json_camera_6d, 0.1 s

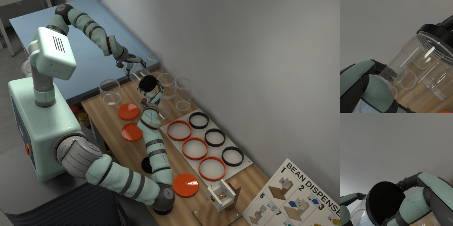R -92 -115 1359, -53 -67 52, 84 -32 44, 77, tips 9 -3 105, 19 87 105, 5 85 106. L -149 -177 1427, 3 71 70, -84 40 -37, 70, tips 12 3 104, 16 -81 105, 2 -78 106. Base. Camera 1173, 0 -67 -74
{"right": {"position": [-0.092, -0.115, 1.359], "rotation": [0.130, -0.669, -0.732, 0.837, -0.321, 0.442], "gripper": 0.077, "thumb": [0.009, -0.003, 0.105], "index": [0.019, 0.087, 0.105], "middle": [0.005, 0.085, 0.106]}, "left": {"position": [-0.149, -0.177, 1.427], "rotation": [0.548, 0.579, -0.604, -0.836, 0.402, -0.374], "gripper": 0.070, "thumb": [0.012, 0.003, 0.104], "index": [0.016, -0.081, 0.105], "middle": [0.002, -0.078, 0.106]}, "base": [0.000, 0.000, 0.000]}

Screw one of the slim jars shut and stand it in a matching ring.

{"right": {"position": [-0.095, -0.116, 1.360], "rotation": [0.292, -0.728, -0.620, 0.802, -0.166, 0.574], "gripper": 0.061, "thumb": [0.017, 0.043, 0.101], "index": [0.016, 0.053, 0.107], "middle": [0.005, 0.069, 0.105]}, "left": {"position": [-0.148, -0.176, 1.426], "rotation": [0.543, 0.584, -0.603, -0.839, 0.404, -0.365], "gripper": 0.056, "thumb": [0.015, -0.041, 0.100], "index": [0.017, -0.055, 0.105], "middle": [0.003, -0.054, 0.102]}, "base": [0.000, 0.000, 0.000]}
